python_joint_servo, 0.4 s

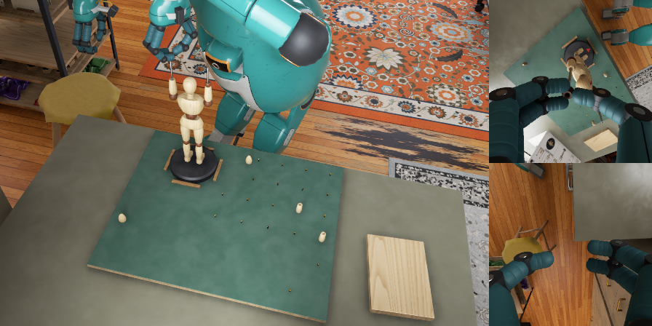R joints 139 81 -90 118 117 -90 34, 423 -198 256, 1 0 -100, 86 51 1, 35, tips 0 -27 129, 12 26 131, -12 25 131. L joints 143 63 -71 104 -56 104 -111, 405 100 371, 4 -1 -100, -99 16 -4, 2, tips 0 11 129, 12 -9 131, -12 -9 131. Torso joints 390. Base. Camera 940 777 990, -51 -42 -75, -68 73 5
right.servo_j([2.426, 1.410, -1.563, 2.058, 2.037, -1.567, 0.600])
right.gripper.move(0.035)
right.move_thumb(0.000, -0.027, 0.129)
right.move_index(0.012, 0.026, 0.131)
right.move_middle(-0.012, 0.025, 0.131)
left.servo_j([2.495, 1.101, -1.247, 1.807, -0.977, 1.820, -1.932])
left.gripper.move(0.002)
left.move_thumb(0.000, 0.011, 0.129)
left.move_index(0.012, -0.009, 0.131)
left.move_middle(-0.012, -0.009, 0.131)
torso.move(0.390)
base.move(0.000, 0.000, 0.000)

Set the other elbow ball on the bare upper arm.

right.move_index(0.012, 0.025, 0.131)
left.servo_j([2.491, 1.096, -1.247, 1.823, -0.987, 1.808, -1.919])
left.gripper.move(0.000)
left.move_thumb(0.000, 0.007, 0.127)
left.move_index(0.012, -0.007, 0.129)
left.move_middle(-0.012, -0.004, 0.129)
